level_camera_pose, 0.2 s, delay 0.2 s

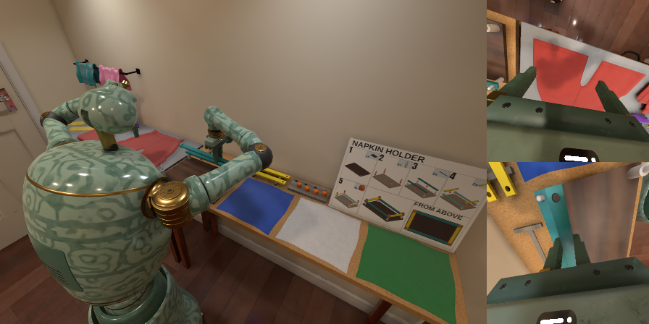R -119 568 855, 0 100 1, -53 2 -85, 21. L -574 497 980, 0 100 0, -89 0 47, 110. Base. Camera 687, 0 57 82, 100 0 0
R470642464500600501447502415021 L356624495500600500411500547110 B500500500

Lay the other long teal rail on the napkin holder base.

R460642446500600501447501415000 L356624495500600500412500547110
